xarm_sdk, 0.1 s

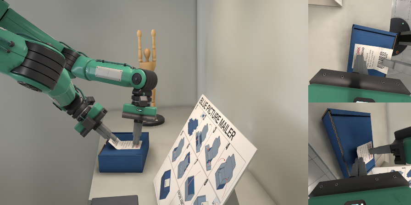R 541 116 854, 71 -6 -70, 70 -7 71, 0. L 622 111 846, -17 -19 -97, -98 12 15, 0. Base. Camera 686 -1003 1266, 0 97 -25, 100 -1 -3
right.set_servo_cartesian([540.6, 116.5, 854.3, 134.8, -0.5, 85.0])
right.set_gripper_position(0)
left.set_servo_cartesian([622.2, 110.9, 846.2, 171.4, -11.8, -94.9])
left.set_gripper_position(0)
base.move(0.0, 0.0, 0.0)

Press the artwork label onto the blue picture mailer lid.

right.set_servo_cartesian([540.1, 117.1, 855.2, 134.8, -0.5, 85.0])
right.set_gripper_position(93)
left.set_servo_cartesian([622.3, 111.2, 840.6, 171.5, -12.0, -95.0])
left.set_gripper_position(1)
base.move(0.1, 0.0, 0.0)
